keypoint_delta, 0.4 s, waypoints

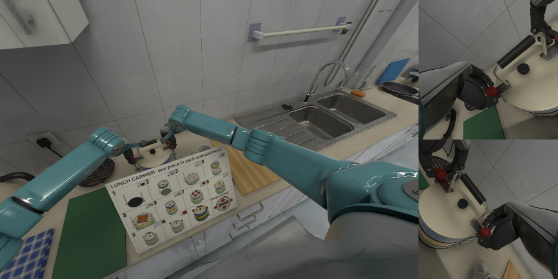R -177 499 476, 1 100 0, -69 0 72, 28, tips 15 25 124, 24 67 125, 6 68 125. L -333 499 388, 1 100 -1, 54 -1 -84, 25, tips 15 -27 124, 23 -68 125, 6 -67 125. Base. Head -26 45. Camera 683, 0 70 71, 100 0 0

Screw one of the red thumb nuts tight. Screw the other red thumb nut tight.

R501499501505500523491499477t501505500i500501500m500498500 L501500500513500526484500476t501498499i500501500m500500500 B500500500 E500500
